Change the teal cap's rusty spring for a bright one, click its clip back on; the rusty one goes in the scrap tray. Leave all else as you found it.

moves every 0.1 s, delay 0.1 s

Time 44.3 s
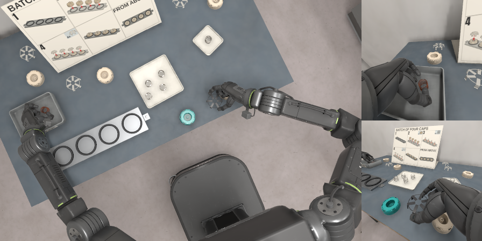C587 R532770282444576469451500587034t513507604i513569605m506538553r491536547l482535543e639736248 L382780276525587543586500449022t514484590i513437592m505463562r491466554l482467550e434734184

L543473503501504499500
L558486504502505499500
L567495505502506498500
L571500506502507498500
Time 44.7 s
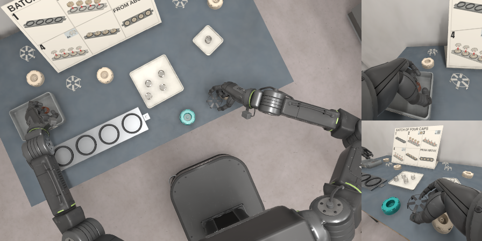C587 R533770282444576469451500587034t513507604i513569605m506538553r491536547l482535543e639736248 L392771277526586543585501447022t514484590i513437592m505463562r491466555l482467550e432734177

L572501506502507498500
L572501506502507498500
L572501506502507498500
L572501506502507498500
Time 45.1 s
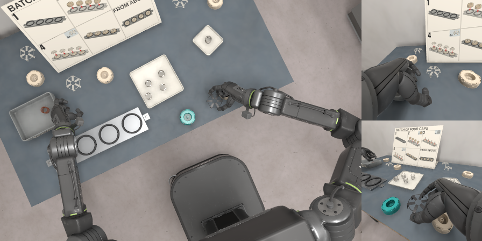C587 R533770282444576469451500587034t513507604i513569605m506538553r491536547l482535543e639736248 L414771279530585543581501441022t514484590i513437592m505463562r491466555l482467550e433738171

L572501507502507498500
L572501507501507498500e512515506
Rt499512499 L571501507501507498500e513515509
L571501506501507498500e514516511
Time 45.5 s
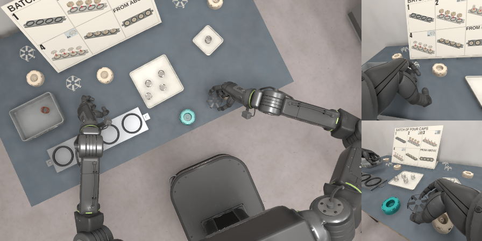C587 R533770282444576469451500587034t513507604i513569605m506538553r491536547l482535543e639736248 L436771281534584542577501436022t514484590i513437592m505463562r491466555l482467550e437744171

L571501506502507498500e517518513
Re500497502 L565504505502506498500e518518512
L554510504502505498500
L537513503
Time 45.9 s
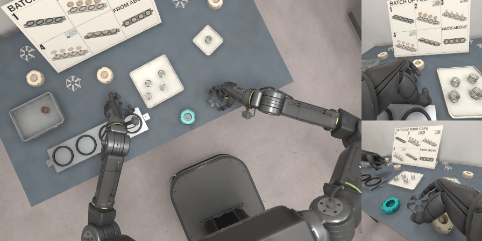C587 R533770282444576469451500587034t512507604i513569605m506538553r491536547l482535543e639736248 L458772282539583541572500431022t514484590i513437592m505463562r491466555l482467550e441749175

L521510501
Rt502512500 L509505500
L503501499500501500500
L501500499
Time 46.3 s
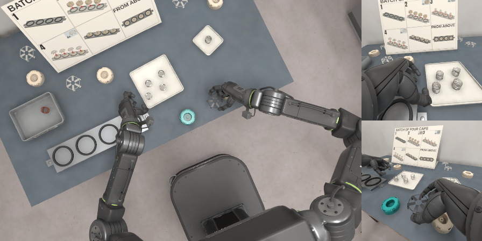C587 R533770282444576469451500587034t512507604i513569605m506538553r491536547l482535543e639735248 L467775283541582540570500429022t514484590i513437592m505463562r491466555l482467550e445752176

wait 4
L499500499
hold
hold
hold
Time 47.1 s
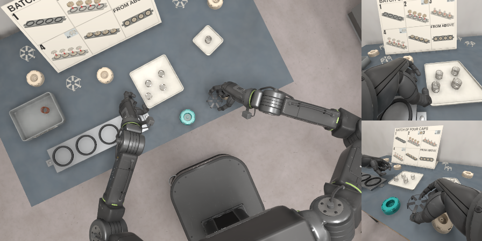C587 R533770282444576469451500587034t513507605i513568605m506538553r491536547l482535543e640735248 L467776283541582540570500428022t514484590i513437592m505463562r491466555l482467550e445752176

L510506507
L518512514
L522517517
L519518514
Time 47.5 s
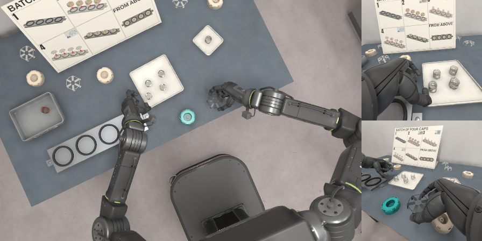C587 R533770282444576469451500587034t513507605i513568605m506538553r491536547l482535543e640735248 L470778285541582540570500428022t514484590i513437592m505463562r491466555l482467550e447753178

L512516509
L507513504
L503508501
hold
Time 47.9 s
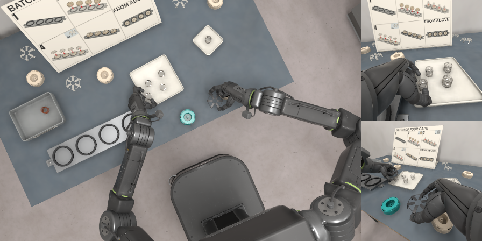C587 R533770282444576469451500587034t513507605i513568605m506538553r491536547l482535543e640735248 L474783289541582540570500428022t514484590i513437592m505463562r491466555l482467550e452756181

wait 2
L500500499
hold
Lt500497500i500503500
Lt501492500i501508500
Lt501488500i502512500
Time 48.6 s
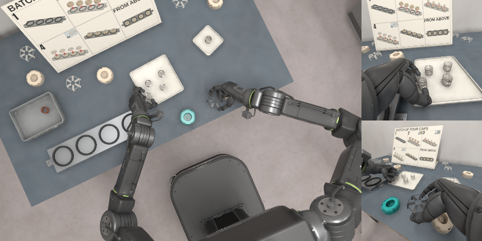C587 R533770282444576469451500587034t513507605i513568605m506538553r491536547l482535543e640735248 L474784289541582540570500428021t514484590i514437592m505463562r491466555l482467550e452757181

Li501510500
Lt500496500i500501499
Lt499504499i500502498l500500499
Lt500502498i501504497m500500497r500500498l500500498
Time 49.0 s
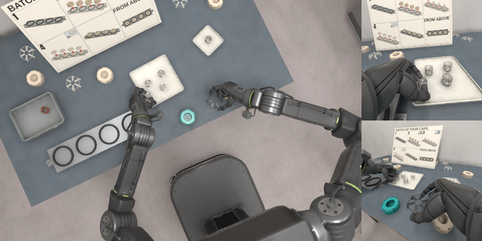C587 R533770282444576469451500587034t513507605i513568605m506538553r491536547l482535543e640735248 L474784289541582540570500428010t514476592i514445593m505463562r491466555l482467550e452757181

hold
Lt501497498i501504499r500500497l501500498
Lt500496499m500500497l501500498
Lt500496499r500500498
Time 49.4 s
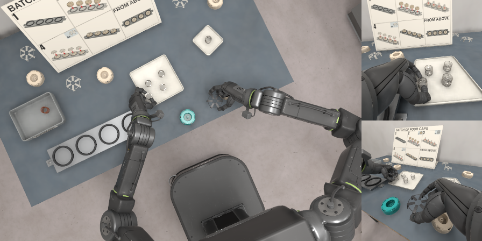C587 R533770282444576469451500587034t513507605i513568605m506538553r491536547l482535543e640735248 L474784289541582540570500428011t514479590i515447591m505463559r492467553l482467548e452757181

Li500505499m500500497r500500498l500500498
Lm500500497r500500498l500500498
L500498499r500499498
L500493499
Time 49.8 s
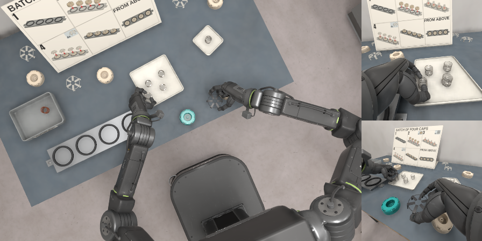C587 R533770282444576469451500587034t513507605i513568605m506538553r491536547l482535543e640735248 L474784289541582540570500428010t514477590i515446592m505463556r492467551l482467546e452757181

L501486499
L502475498501501500500t500498499r500499499l500499499
L506467496500504500500
L515469491500510500500e487488501
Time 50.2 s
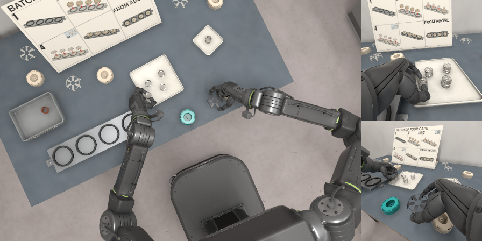C587 R533770282444576469451500587034t513507605i513568605m506538553r491536547l482535543e640735248 L475781289541582540570500428010t514477590i514446592m505463555r492466549l482467545e452756182

L526478486500517500500
L534488481500522500500
L538494480500525499500
L539498479500526499500
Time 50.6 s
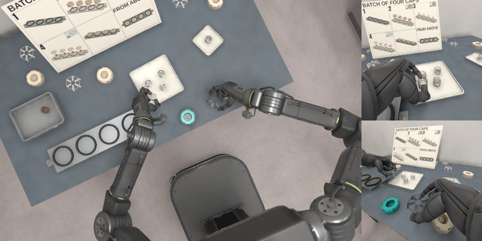C587 R533770282444576469451500587034t513507605i513568605m506538553r491536547l482535543e640735248 L481773285546582534559501419010t515477591i515446592m505463555r492465549l482466544e448753181

L540499479500527499500
L540500478500527499500
L541500478500527500500
L540500479500527500500
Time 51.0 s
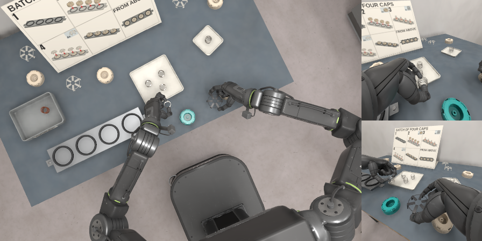C587 R533770282444576469451500587034t513507605i513568605m506538553r491536547l482535543e640735248 L493772278554582520535500406010t515477591i515446592m505463555r492465549l482466544e446751180

L539502479500526500500
L533508482500522499500
L526514486500517499500
L516513491500511499500
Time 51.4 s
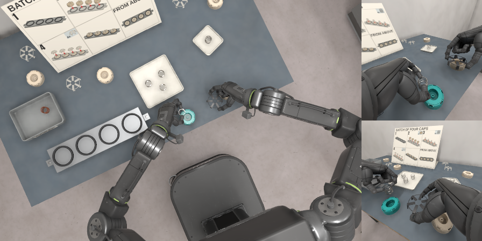C587 R533770282444576469451500587034t513507605i513568605m506538553r491536547l482535543e640735248 L505773271557582505508501400010t515477591i515446592m505463555r492465549l482466544e445750181

L509508495
hold
hold
hold
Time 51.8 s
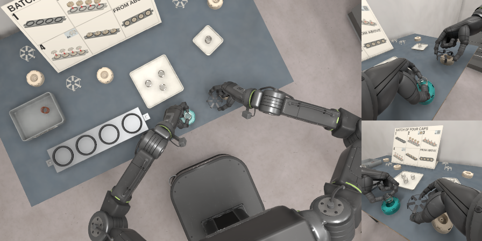C587 R533770282444576469451500587034t513507605i513568605m506538553r491536547l482535543e639735248 L509777269558582500499500400010t515477591i515446592m505463555r492465549l482466544e445750181

hold
L500504499
L501509499499501501500
L501513499
L501515499
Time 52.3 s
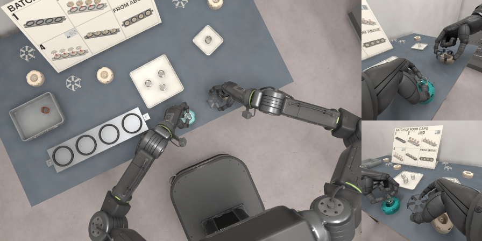C587 R533770282444576469451500587034t513507605i513568605m506538553r491536547l482535543e640735248 L509778269558582499499500400010t515477591i515446592m505463555r492465549l482466544e446751181

L500514499500500500500
L500513499
L500509499
hold
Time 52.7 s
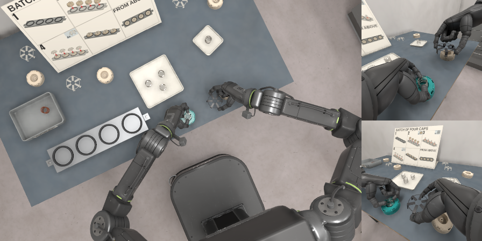C587 R533770282444576469451500587034t513507605i513568605m506538553r491536547l482535543e640735248 L510782269557582498498499400010t515477591i515446592m505463555r492465549l482466544e447752181

hold
hold
Lt500499499i501504498r500499499
Li500501500r500500499
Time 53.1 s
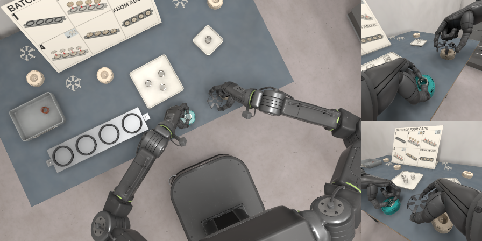C587 R533770282444576469451500587034t513507605i513568605m506538553r491536547l482535543e639735248 L510783269557582499498500400010t515477591i515446592m505463555r492465549l482466544e447752181

Lt500501500i500499500r500501500
Li500498500r500500501
Lt500502500i500498500
Lt499503500i499497500
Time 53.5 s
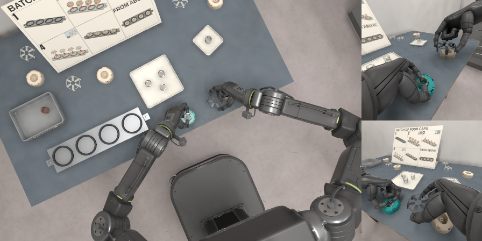C587 R533770282444576469451500587034t513507605i513568605m506538553r491536547l482535543e639735248 L510783269557582499498500400011t515478591i515445592m505463555r492465549l482466544e447752181

Lt499504500i499496500
Lt499504500i499496501
hold
Li499497501
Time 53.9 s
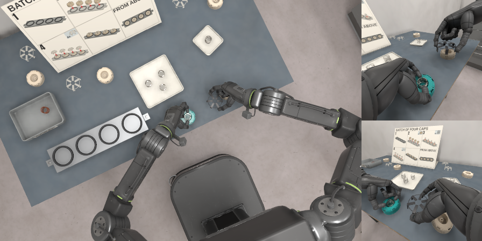C587 R533770282444576469451500587034t513507605i513568605m506538553r491536547l482535543e639735248 L510783269557582499498500400016t515482590i514442591m505463555r492465549l482466544e447752181

L500499499
L500494498
L499487498t499501501
L492477494500500502500t499500500i500501500m500500508r500501506l500501506
L484468489500500504500t500495499i501505498m500500507r500501505l500501505
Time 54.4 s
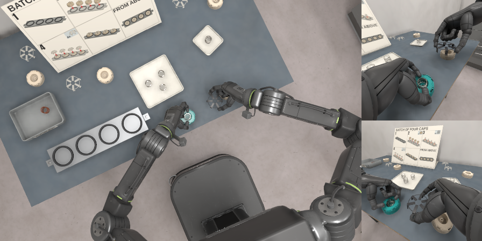C587 R533770282444576469451500587034t513507605i513568605m506538553r491536547l482535543e639735248 L510782269557582499498500400019t514483590i514440592m505463555r492465549l482466544e447752181

L474463483500500506500t501491497i502509496m500500503r500500502l500500502e475476490
L469463479500500507500t500499500i500500499m500500502r500500502l500500502
L475473483500500506500t500501501i499496502
L485484488l500500501
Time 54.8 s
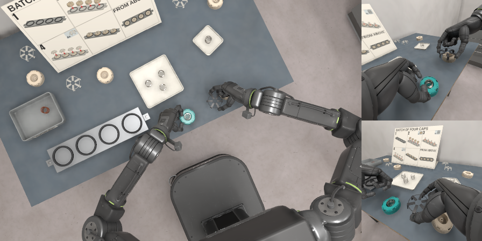C587 R533770282443576469451500587034t513507605i513568605m506538553r491536547l482535543e640735248 L503772265553585499499500400010t514477589i515446589m505463560r492466553l482467548e440746178

L494493495
Lt500501500i500499500
Ll501500500
hold
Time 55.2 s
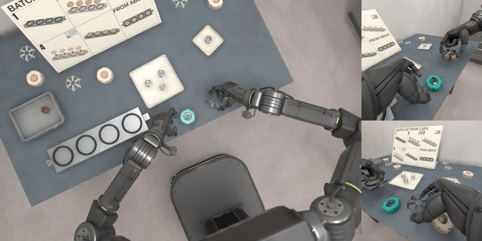C587 R533770282444576469451500587034t513507605i513568605m506538553r491536547l482535543e639735248 L499769263550587499499500400015t514480591i514441592m505464562r492466555l482467550e437743176

R497500497 Lt500497500i500503500
R483503489 Lt501495500i501505500
R465507479 Li501505500
R451510471
